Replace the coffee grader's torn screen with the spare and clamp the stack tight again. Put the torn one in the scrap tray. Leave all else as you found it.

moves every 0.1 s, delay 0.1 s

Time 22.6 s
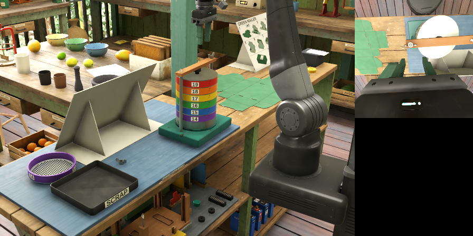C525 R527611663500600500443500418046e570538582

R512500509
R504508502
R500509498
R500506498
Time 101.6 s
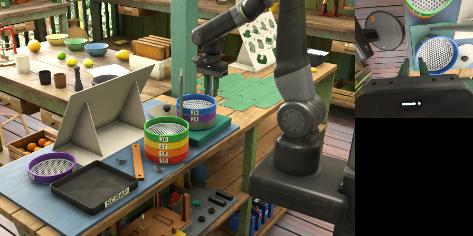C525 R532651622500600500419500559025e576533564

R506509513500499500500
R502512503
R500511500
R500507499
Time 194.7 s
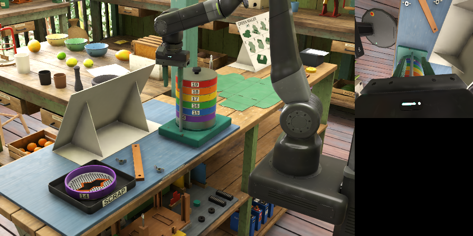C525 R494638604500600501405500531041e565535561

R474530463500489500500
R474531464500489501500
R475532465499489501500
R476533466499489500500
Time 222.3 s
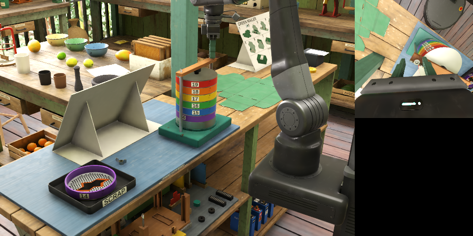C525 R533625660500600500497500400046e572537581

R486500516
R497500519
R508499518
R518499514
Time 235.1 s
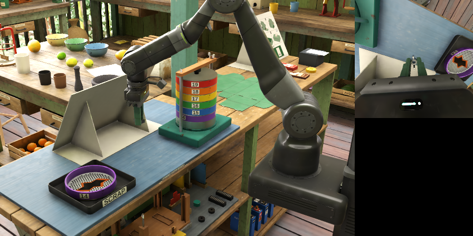C525 R468661588500600500480500402016e535549559

R528457522500496499500
R527457521500496499500
R527458521500497500500
R528459521500497500500
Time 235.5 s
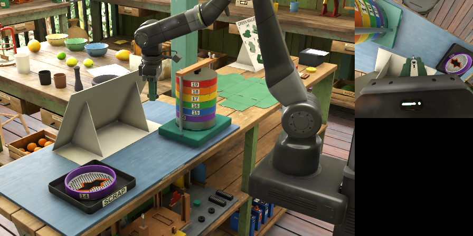C525 R480642597500600500486500401016e551540561

R528460521500496499500
R527463521501496499500
R527467521501496500500
R526473521500496500500
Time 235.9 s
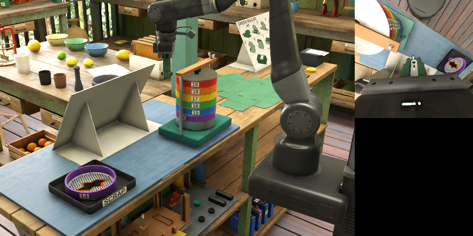C525 R492625607500600500492500400016e564535561

R525479520500496500500
R521487518500497499500
R517495515500498499500
R510504509
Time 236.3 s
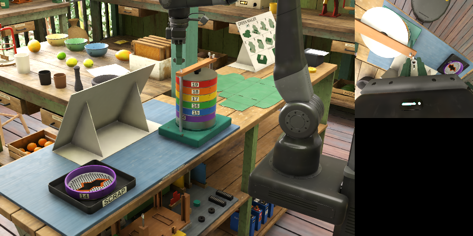C525 R502618616500600500497500400016e572533561

R503509502
R500508499
R500505499
R501502500
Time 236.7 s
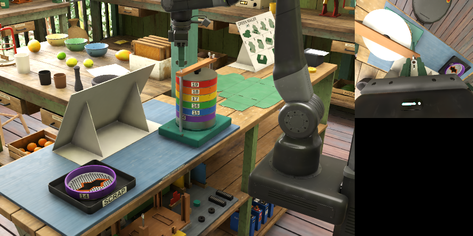C525 R504621617501600500497500400016e572533562

hold
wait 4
R501500498
hold
hold
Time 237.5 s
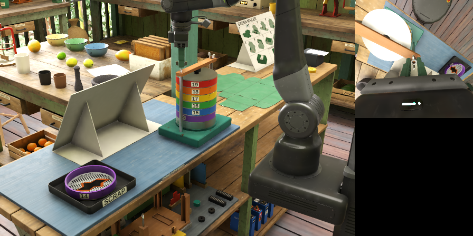C525 R504621617501600500497500400016e572533562

hold
R500500500
R500501501
R500502501
R501504500
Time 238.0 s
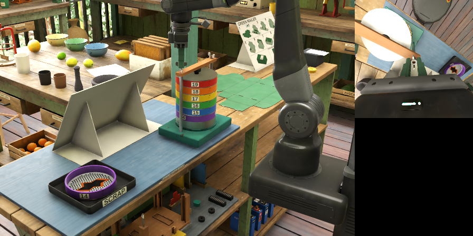C525 R503622617501600500497500400016e571533562

R501505499
R501505499
R501504499
hold
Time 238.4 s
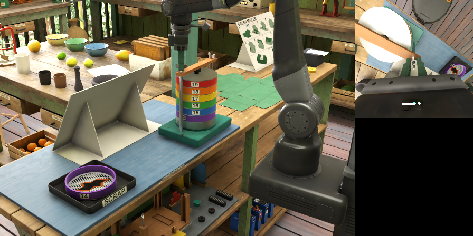C525 R503624617500600500497500400016e571534562

R501500499
hold
hold
R501500499500500500530
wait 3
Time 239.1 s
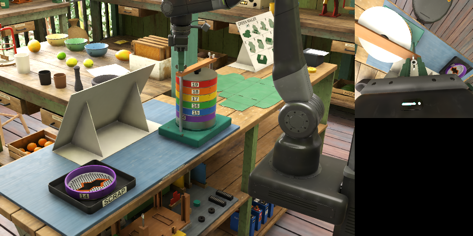C525 R503625617500600500497500400029e571534563

hold
hold
R499499501
R490498507
R482497514
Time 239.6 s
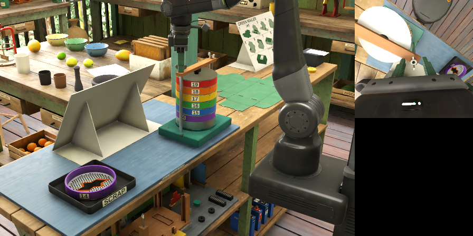C525 R503625617500600500497500400046e570534563

R485498519
R494499520
R507499518
R517500515
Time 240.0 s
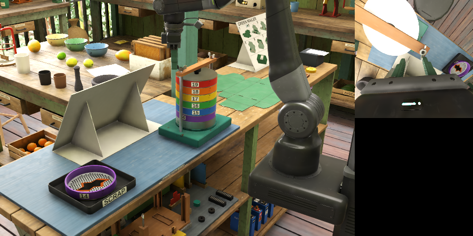C525 R497624625501600500497500400047e564536568

R524500508
R527499500
R525499491
R518499483
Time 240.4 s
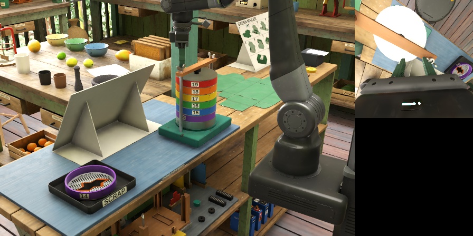C525 R506624629500600500497500400046e568535567

R505500479
R495500479500500500500
R485500484
R477500491
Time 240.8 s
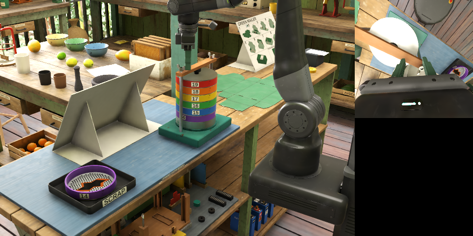C525 R509624621500600500497500400046e573533563

R474500500
R477500509
R486500516
R496500519
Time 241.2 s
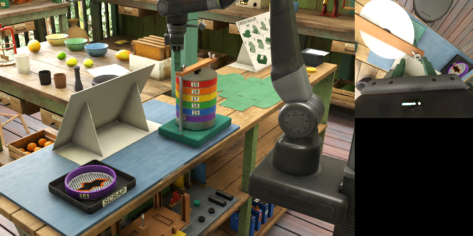C525 R499624621500600500497500400046e566535565

R508499518
R518499515
R525499507
R527499499
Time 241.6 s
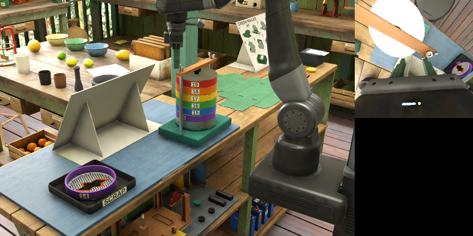C525 R501624628500600500497500400046e565536569

R524499490
R517500483
R504500479
R493500480
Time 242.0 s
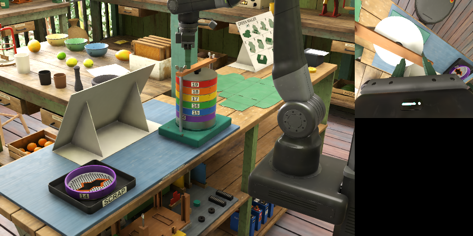C525 R510624625500600500497500400046e572533564

R483500485
R477500492
R475500501
R478500509
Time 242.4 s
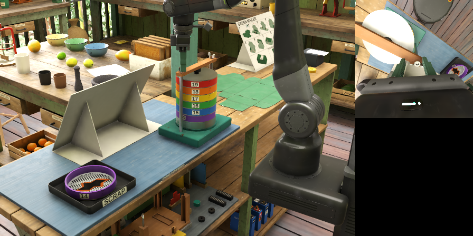C525 R504625619500600500497500400046e570534563

R487500516
R498499520
R509499519
R519499515
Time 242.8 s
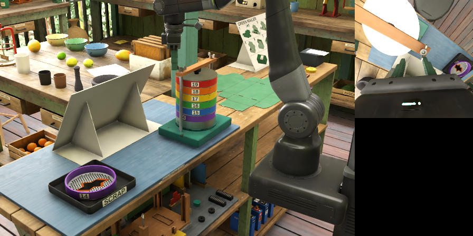C525 R497625625500600500497500400047e564536568

R526500506
R527499497
R523499488
R515500482
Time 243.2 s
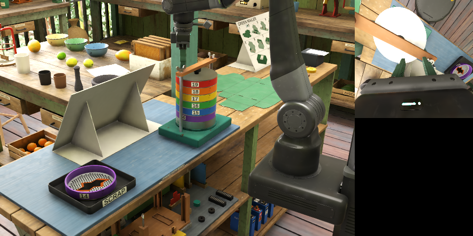C525 R507625628500600500497500400046e569535567

R503500479
R492500480
R482500485
R476500493
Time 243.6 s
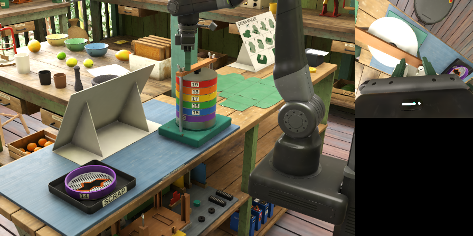C525 R508625621500600500497500400046e573533563

R475500503
R479500511
R488500517
R499500520
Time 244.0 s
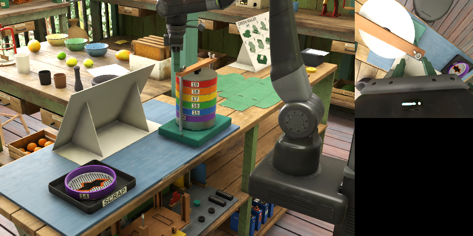C525 R498625621500600500497500400046e565535566

R511499518
R520499514
R526499505
R527499496
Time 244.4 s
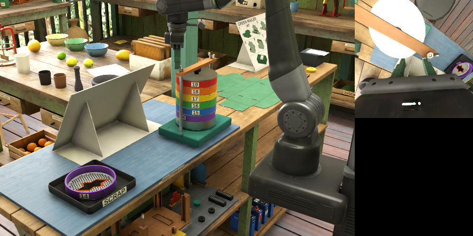C525 R501625629500600500497500400046e565536569

R522499488
R513500482
R501500479
R491500480
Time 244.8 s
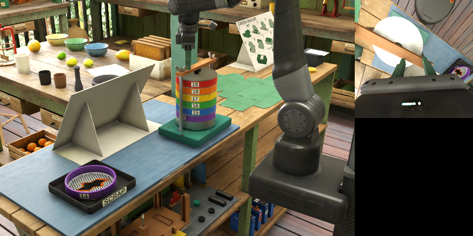C525 R510625625500600500497500400046e572533564

R481500486
R476500494
R478500505
R485500509
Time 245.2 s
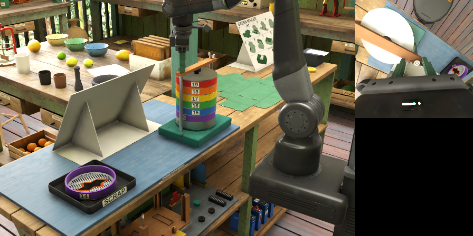C525 R503625619500600500497500400046e569534564

R498500501
R508500491
R512499488
R511499490
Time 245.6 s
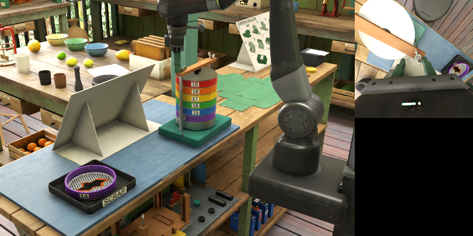C525 R501626620500600500497500400046e568535564

R506500495
R503500498
hold
hold
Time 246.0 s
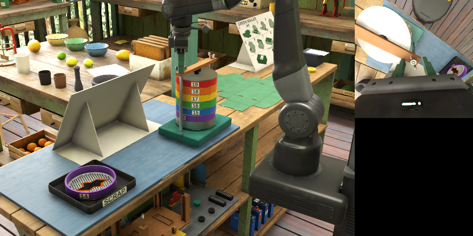C525 R503626617500600500497500400046e571534563

R500499500500500500460
R500500500500500500460
R501500499500500500460
hold
R501499500500500500460
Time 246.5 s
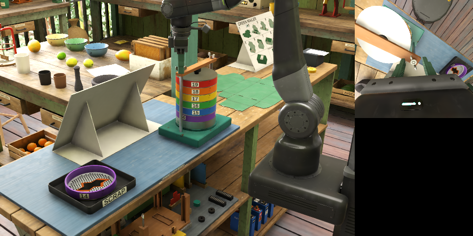C525 R503626617500600500497500400045e570534563

R501499500500500500477
hold
hold
R501499499500503500500
R501499499500517500500
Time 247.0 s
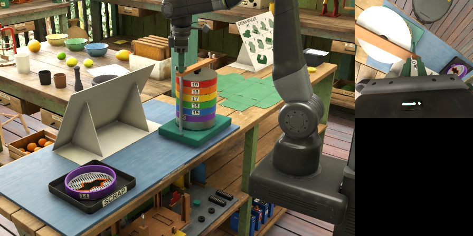C525 R504626617500600500497500400016e570534563

R501499499500530500500
R501499499500535500500
R501499499500536500500
R501499499500536500500
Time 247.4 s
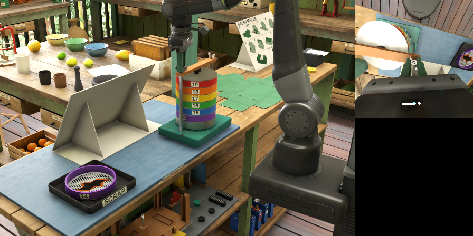C525 R504626617500600500460500408015e570534563

R500499499500537500500
R500499499500537500500
R501499499500537501500
R501499499500537501500
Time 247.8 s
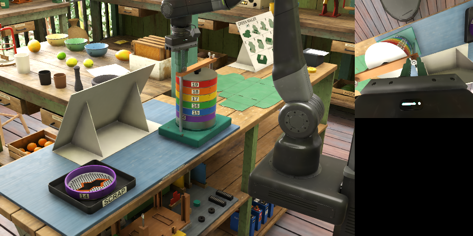C525 R503626617500600500418500443016e570534563

R501499499500535500500
R501499499500527500500
R501499499500519500500
R501499499500515500500
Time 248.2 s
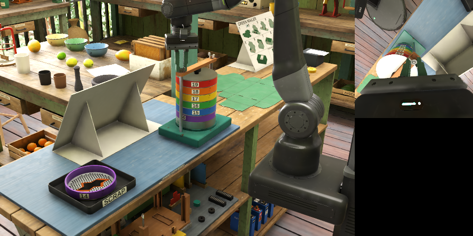C525 R503626617500600500401500486016e570534563

R501499499500497500500
hold
hold
hold
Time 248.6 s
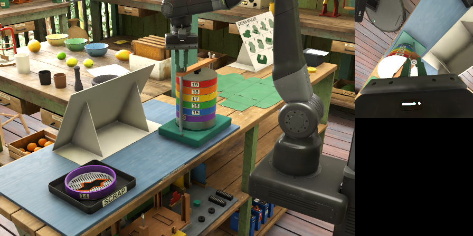C525 R503626617500600500401500488016e570534563

hold
R501499499500500500525
hold
hold
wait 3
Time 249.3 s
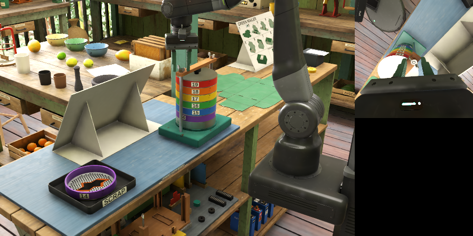C525 R503626617500600500401500488041e570534563

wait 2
R501495500
R501490500
R501485499
R503482498
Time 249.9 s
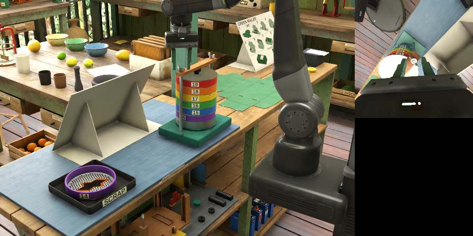C525 R503624617500600500401500488041e571533562

R510482493
R519485486500500500530
R528488479
R533490476
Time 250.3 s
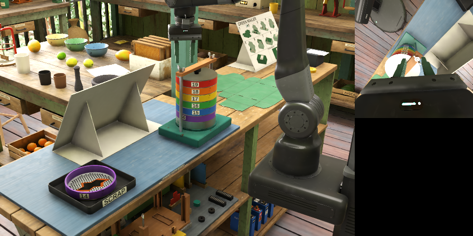C525 R507616614500600500401500488041e577532559

R535492475
R535494474
R533495475
R529496479
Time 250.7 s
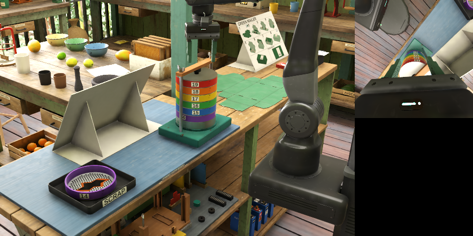C525 R522613603499600500401499488071e594530550

R522498484
R515499489
R508500493
R504500496
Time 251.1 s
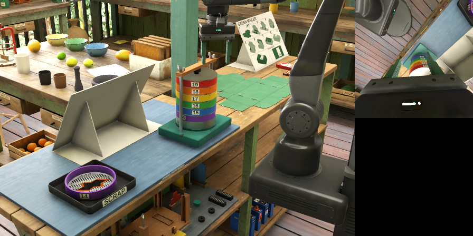C525 R533612596499600500401499488071e606530544

hold
hold
hold
hold
hold
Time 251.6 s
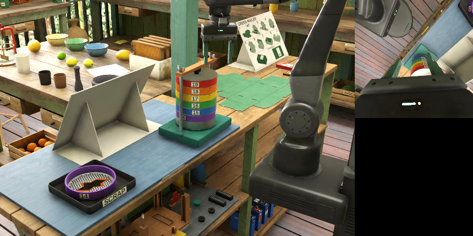C525 R534612595500600500401500488071e607531544

R499500501
hold
hold
hold
hold
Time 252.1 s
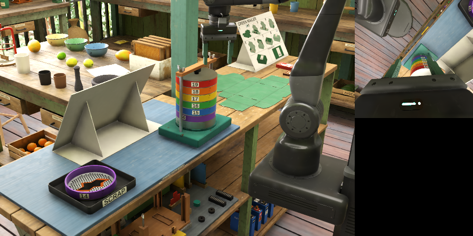C525 R533612595500600500401500488071e607530544

hold
hold
hold
hold
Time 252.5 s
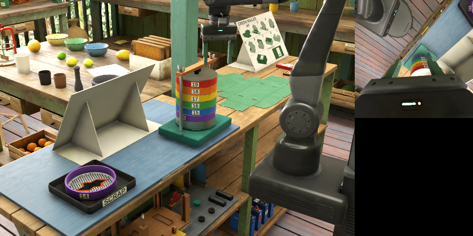C525 R533612595500600500401500488071e607531544

hold
hold
hold
hold
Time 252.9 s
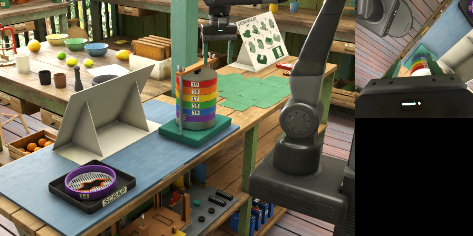C525 R533612595500600500401500488071e607531544

done
